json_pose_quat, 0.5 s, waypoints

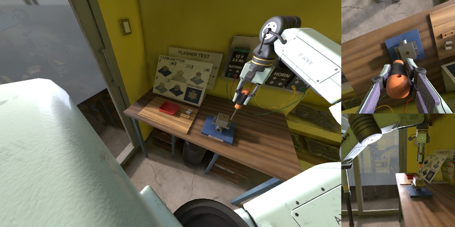R 732 107 1051, -2 0 -100, 7 100 0, 31. Base. Camera 216 56 1352, 52 50 -69, 69 -73 0
{"arm": {"position": [0.732, 0.107, 1.051], "rotation": [0.008, -0.034, -0.999, 0.001], "gripper": 0.031}, "base": [0.000, 0.000, 0.000]}

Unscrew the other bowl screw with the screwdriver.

{"arm": {"position": [0.734, 0.112, 1.052], "rotation": [0.007, -0.560, -0.828, -0.007], "gripper": 0.022}}
